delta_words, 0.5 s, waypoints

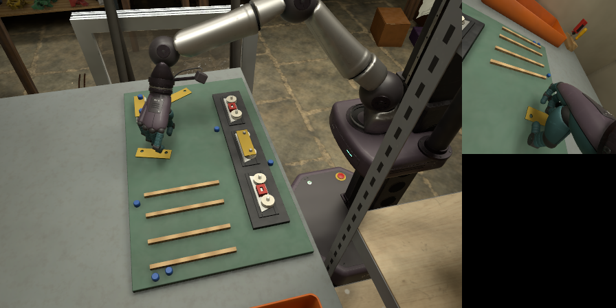R -171 683 645, 1 100 0, -24 0 -97, 25, tips 17 19 106, 16 74 108, 6 44 74, -10 40 66, -22 39 60. Base. Camera 737, 1 75 66, 100 -1 0

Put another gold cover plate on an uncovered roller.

R left 34 down 30 ccw 9 tipleft 1t500500500i500500500m500500500r500499500l500500500
